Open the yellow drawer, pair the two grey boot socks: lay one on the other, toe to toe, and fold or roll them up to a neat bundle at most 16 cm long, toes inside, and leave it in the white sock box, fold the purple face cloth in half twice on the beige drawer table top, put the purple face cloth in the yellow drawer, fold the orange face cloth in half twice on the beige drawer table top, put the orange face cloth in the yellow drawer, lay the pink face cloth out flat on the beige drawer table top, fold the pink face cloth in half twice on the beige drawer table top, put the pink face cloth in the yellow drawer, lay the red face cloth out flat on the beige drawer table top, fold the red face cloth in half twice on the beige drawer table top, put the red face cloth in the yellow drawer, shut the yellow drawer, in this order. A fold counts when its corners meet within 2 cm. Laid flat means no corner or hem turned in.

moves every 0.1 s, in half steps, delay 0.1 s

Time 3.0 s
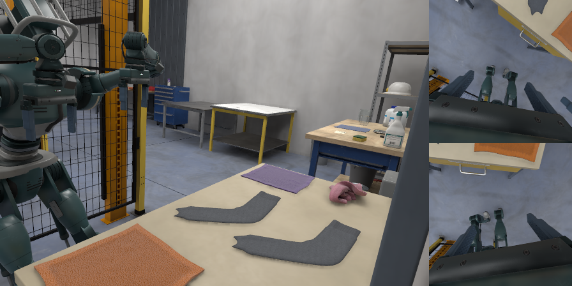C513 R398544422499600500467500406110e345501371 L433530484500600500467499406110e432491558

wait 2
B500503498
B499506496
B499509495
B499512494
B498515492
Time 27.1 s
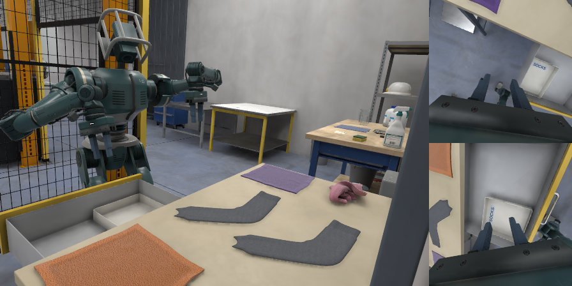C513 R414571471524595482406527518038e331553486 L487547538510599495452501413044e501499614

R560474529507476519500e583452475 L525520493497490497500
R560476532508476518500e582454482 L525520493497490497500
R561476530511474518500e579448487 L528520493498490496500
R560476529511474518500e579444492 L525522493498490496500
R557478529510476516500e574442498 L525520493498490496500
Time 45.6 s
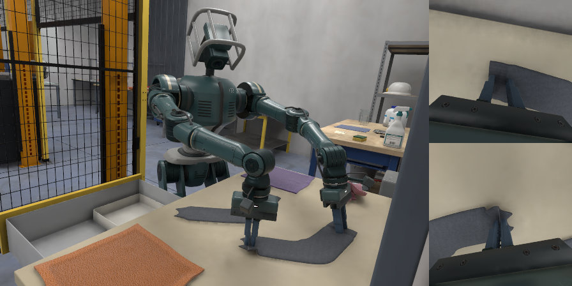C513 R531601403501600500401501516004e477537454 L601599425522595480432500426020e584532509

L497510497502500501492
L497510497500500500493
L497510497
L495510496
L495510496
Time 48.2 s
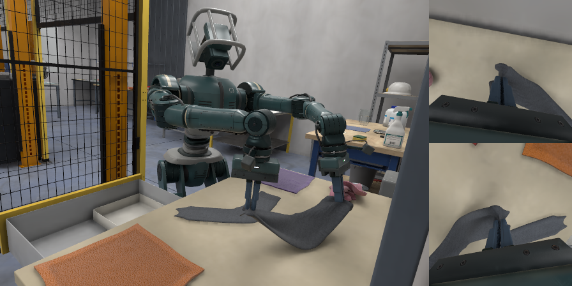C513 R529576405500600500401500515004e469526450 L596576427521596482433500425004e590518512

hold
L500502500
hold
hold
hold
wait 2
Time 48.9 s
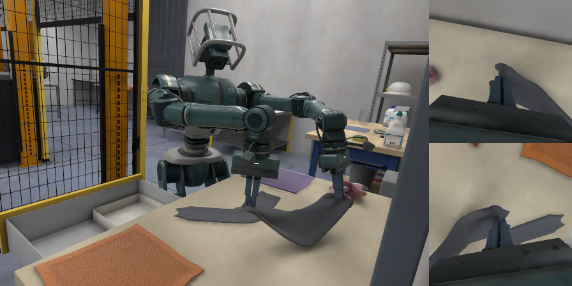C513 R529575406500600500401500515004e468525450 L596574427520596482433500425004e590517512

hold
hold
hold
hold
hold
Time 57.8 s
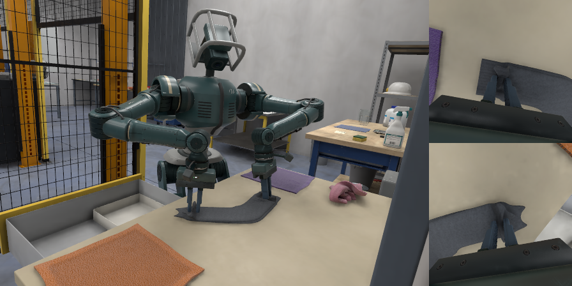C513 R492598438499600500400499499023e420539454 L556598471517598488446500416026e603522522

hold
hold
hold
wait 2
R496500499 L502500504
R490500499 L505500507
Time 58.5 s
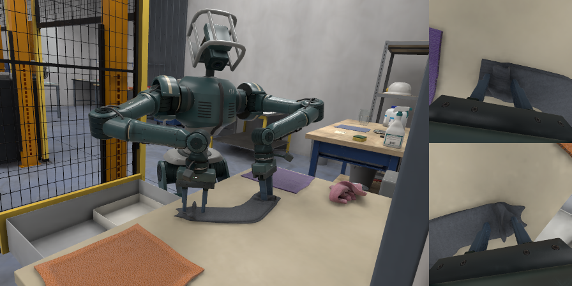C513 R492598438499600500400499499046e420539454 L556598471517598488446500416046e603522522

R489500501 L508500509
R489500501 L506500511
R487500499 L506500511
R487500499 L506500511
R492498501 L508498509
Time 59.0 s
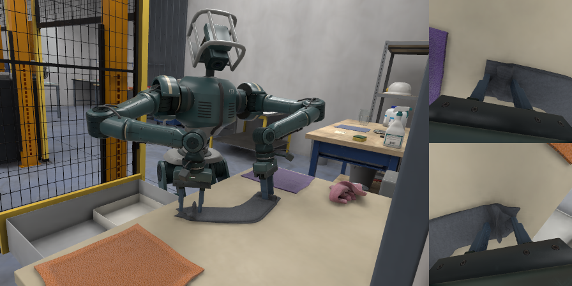C513 R489598437499600500400499499046e417538455 L557598473517598488446499416046e605522524

R494492500 L506492508
R496486499 L505484507
R497484500 L505478507
R500490500 L502484504
hold
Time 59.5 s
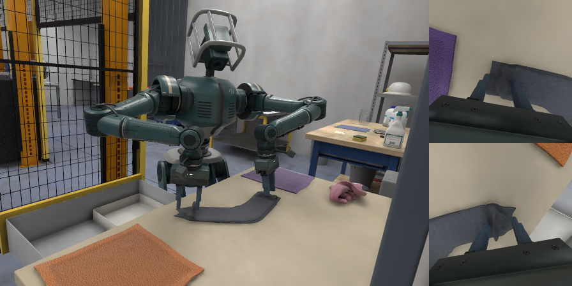C513 R488596437499600500400499499046e415537456 L559595476517598488446499416046e607520526

hold
R500500500 L500500500
R500500500500500500474
R503500500
R506498500
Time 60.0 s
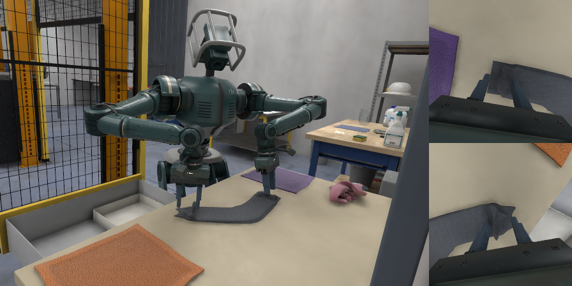C513 R488595437499600500400499499043e415537456 L559594476517598488446500416046e607519526

R511498499500498497500
R514498499
R511504499
R508508499
R503512500
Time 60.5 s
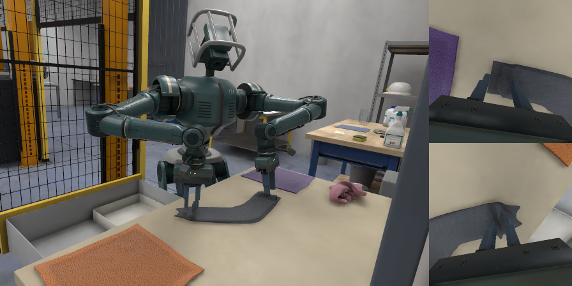C513 R491596437500600500400500498020e418538455 L559594476517598488446500416046e607519526

R500512500
R500512500
R500510500
hold
hold
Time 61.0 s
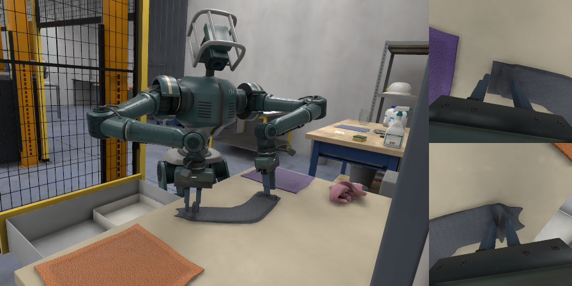C513 R491598437500600500400500498020e418538455 L559594476517598488446500416046e607519526

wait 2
R500502500
R500504500
R500504500
R502504501
R500504500
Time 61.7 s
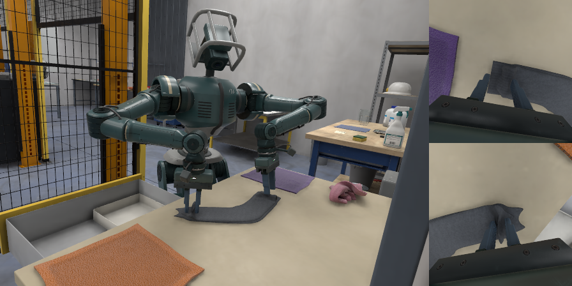C513 R491599437500600500400500498020e418539455 L559594476517598488446500416046e607519526

R500504500
R500504500
R500504500
R500504500
R500504500
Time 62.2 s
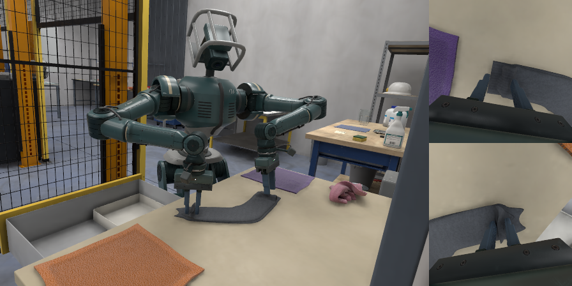C513 R491600437501600500400501498020e418539455 L559594476517598488446500416046e607519526

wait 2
R497504500500500500528
R494504500
R492504501
R490504499
R490502499
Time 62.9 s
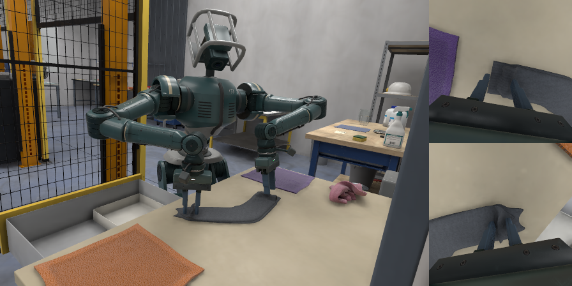C513 R490600437501600500400501498033e417539456 L559594476517598488446500416046e607519526

R492504501
R492504501
R492502501
hold
R497504500
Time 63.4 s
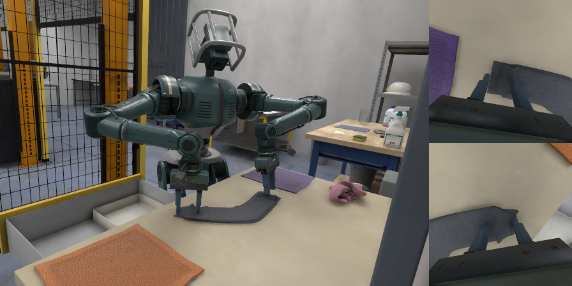C513 R488600437501600500400501498048e415539457 L559594476517598488446500416046e607519526

R497504500
hold
hold
hold
L498500496503500503476
L495498493506500508500
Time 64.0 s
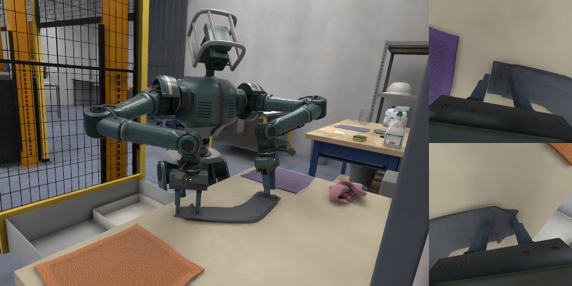C513 R488600437501600500400501498048e415539457 L559594476517598488446500416046e607519526

L491498489509500514500
L489498485510498516500
L488498484511498518500
L488500487512500516500
L491508492508500512500
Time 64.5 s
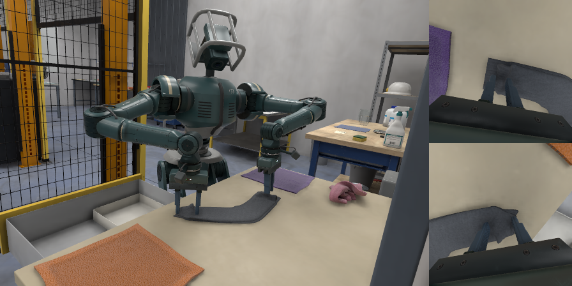C513 R488600437501600500400501498048e415539457 L556593473505600496447500415022e607521526

L497514497
L500518500
L500518500
L500516500
L500512500
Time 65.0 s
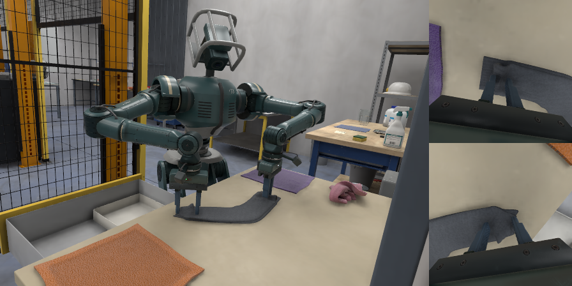C513 R488600437501600500400501498048e415539457 L555597472500600500447500415022e606524525

L500506500
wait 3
L500502500
hold
L500504500
L500504500
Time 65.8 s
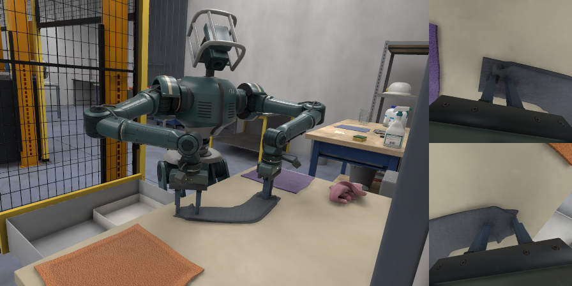C513 R487600437501600500400501498048e415539457 L555599472500600500447500415022e606525525

L500504500
hold
hold
L500504500
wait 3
L502502501500500500528
L502502504
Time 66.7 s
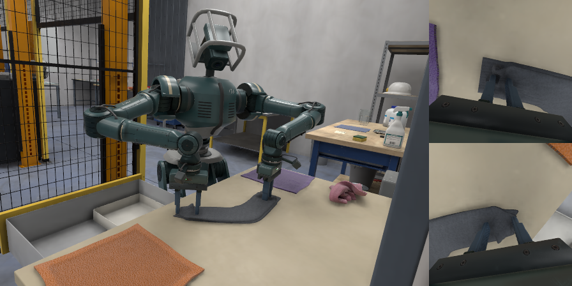C513 R487600437501600500400501498048e415539457 L555599472500600500447500415022e606526525

L503504505
L505502507
L505502507
L505504507
L505504507
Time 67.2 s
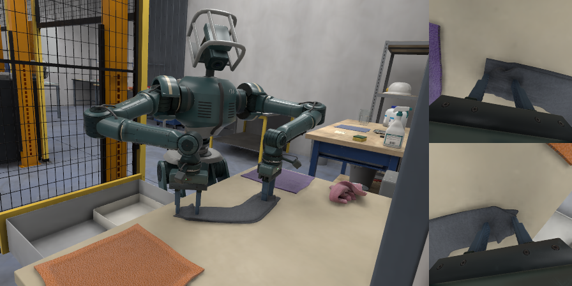C513 R487600437501600500400501498048e415539457 L556599474500600499447499415050e607526527

L505504507
L505504507
L505502504
hold
hold
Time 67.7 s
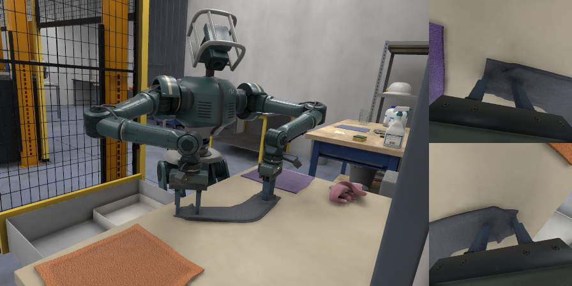C513 R487600437501600500400501498048e415539457 L557599475500600499447499415050e608526527

R500494500500502503500 L502490501503502500500
R500486500502502504500 L503474505
R506488500 L514464520501500498500
R510494501 L524462540
R513496501 L530462548
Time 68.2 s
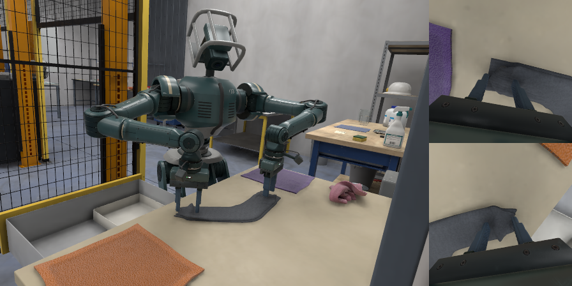C513 R488598437499600500400499499048e416538456 L558595477500600501446501416050e610523529

R513498501 L531462549
R510500501 L532466552
R507502501 L532468552
R504502501 L534470552
R502504501 L536472550e525484559
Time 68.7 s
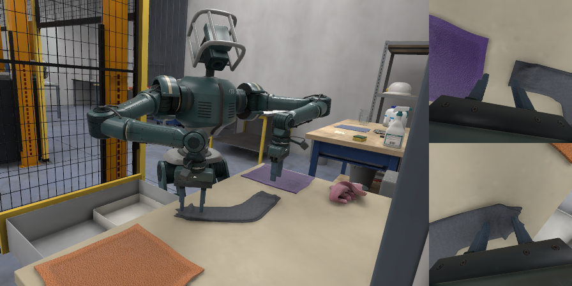C513 R491598437499600500400499499048e418538455 L567585490500600500446501416050e619518543

R500504500 L536476553e522484562
R500504500 L536476553e520486565
R500506500 L536476553
L536474550
R500502500 L528480541
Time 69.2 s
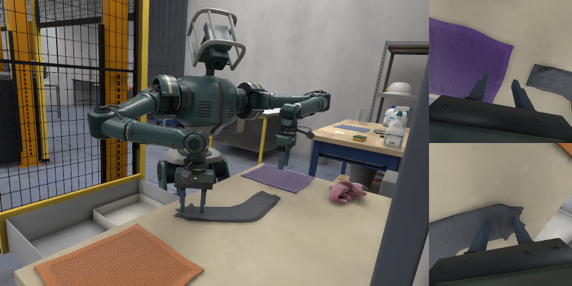C513 R491599438499600500400499499048e418539455 L577577506500600500446501416050e626514565

R500502500 L522486530
L511492515
L503498505
hold
hold
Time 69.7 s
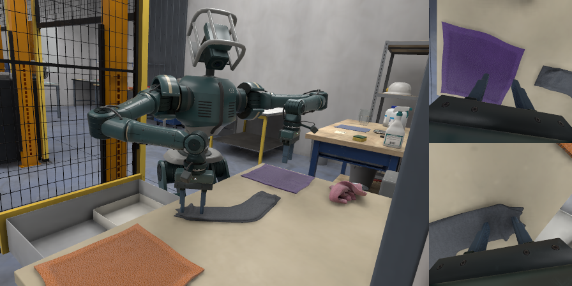C513 R491599438499600500400499499048e418539455 L581575511501600501446501416050e626514571

hold
R500504500
R500508500
R500508500
R500508500
R498510499
hold
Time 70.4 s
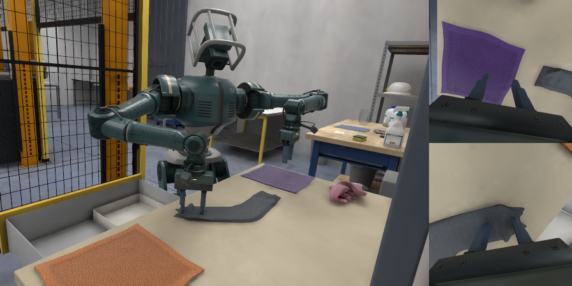C513 R491600437500600500400500499047e419539455 L581575511501600501446501416050e626514571

R498508499
hold
hold
hold
R500506500
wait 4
R498508499500500500490
R498508499500500500490
R497508500502500501490
R499508502502500501490
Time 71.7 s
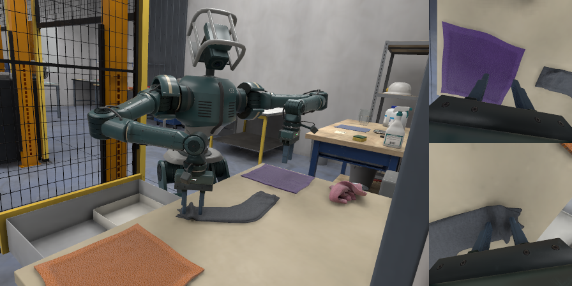C513 R491600437500600500400500499035e418539455 L581575511501600501446501416050e626514571

R499508502500500503490
R497508500499500502490
R497508500500500500490
R497508500502500501491
R497508500502500501492
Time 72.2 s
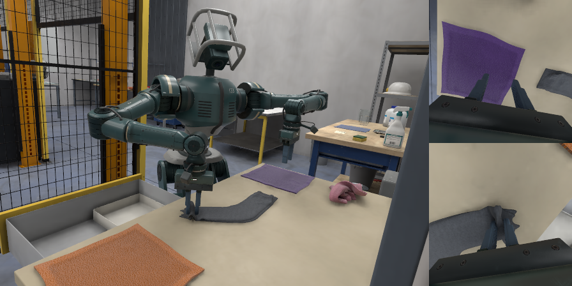C513 R491600437500600500400500499010e418539455 L581575511501600501446501416050e626514571

R499508502502500501495
hold
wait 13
R499496502
R500490503
R505478504500498500500
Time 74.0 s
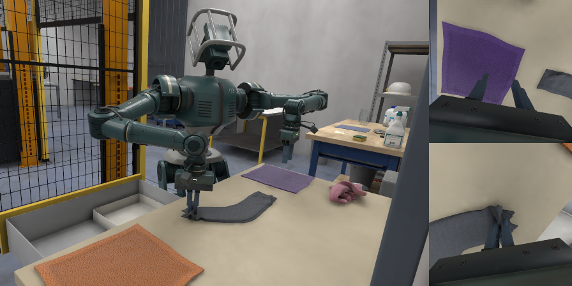C513 R491599437500600500400500499006e419539455 L581575511501600501446501416050e626515571

R508466507500496500500
R510462506500494500500
R515464508500494500500
R517466507500492500500
R520466510502492501500 L500500500
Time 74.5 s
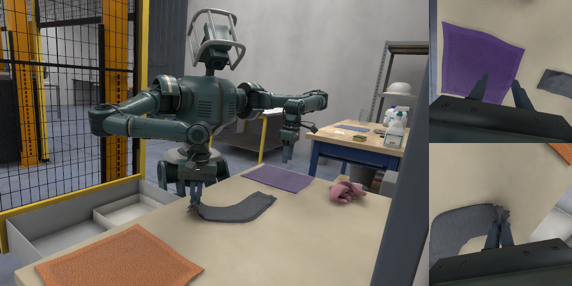C513 R493592439500600500400500496006e420536454 L581575511501600501446501416050e626514571

R523468510500490503500
R526472513500490500500
R528474514500488500500
R529476515500488500500
R531478514500488500500
